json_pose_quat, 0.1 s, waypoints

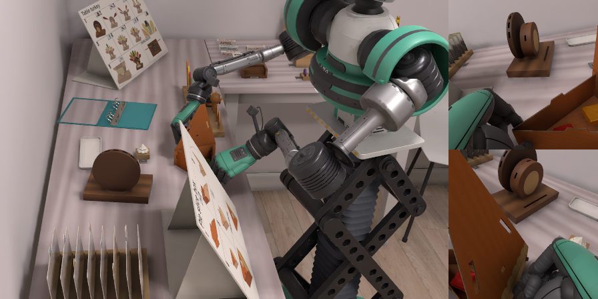R 341 -281 43, -15 48 -86, 99 10 -12, 0, tips 21 44 80, 17 47 124, 6 44 75, -10 40 66, -23 39 60. L 323 -132 29, 17 -38 -91, -98 -16 -12, 0, tips 14 -40 122, 15 -63 126, 7 -45 63, -10 -43 56, -22 -42 51. Base. Camera 903 1258 978, -34 -80 -50, -93 37 5
{"right": {"position": [0.341, -0.281, 0.043], "rotation": [0.228, -0.659, -0.705, -0.127], "gripper": 0.000, "thumb": [0.021, 0.044, 0.080], "index": [0.017, 0.047, 0.124], "middle": [0.006, 0.044, 0.075], "ring": [-0.010, 0.040, 0.066], "little": [-0.023, 0.039, 0.060]}, "left": {"position": [0.323, -0.132, 0.029], "rotation": [0.089, 0.735, -0.642, 0.197], "gripper": 0.000, "thumb": [0.014, -0.040, 0.122], "index": [0.015, -0.063, 0.126], "middle": [0.007, -0.045, 0.063], "ring": [-0.010, -0.043, 0.056], "little": [-0.022, -0.042, 0.051]}, "base": [0.000, 0.000, 0.000]}

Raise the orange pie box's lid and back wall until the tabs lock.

{"right": {"position": [0.341, -0.295, 0.046], "rotation": [0.231, -0.658, -0.705, -0.127], "index": [0.017, 0.047, 0.125], "middle": [0.006, 0.043, 0.075]}, "left": {"position": [0.323, -0.135, 0.026], "rotation": [0.091, 0.734, -0.644, 0.196], "thumb": [0.019, -0.057, 0.116], "index": [0.019, -0.040, 0.117]}, "base": [-0.001, 0.000, 0.000]}
